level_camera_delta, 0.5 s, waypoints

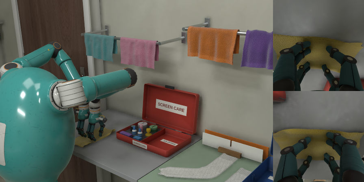R -251 826 1777, -2 100 4, -60 2 -80, 41, tips 0 -29 146, 12 28 147, -12 29 147. L -311 826 1829, 4 100 0, 61 -3 79, 41, tips 0 30 146, 12 -29 147, -12 -29 147. Base. Camera 846, -1 31 95, 100 4 0

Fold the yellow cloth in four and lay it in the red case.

R500503500500500500498t500502500i500499500m500498500 L500503500500500500498t500498500i500502500m500503500
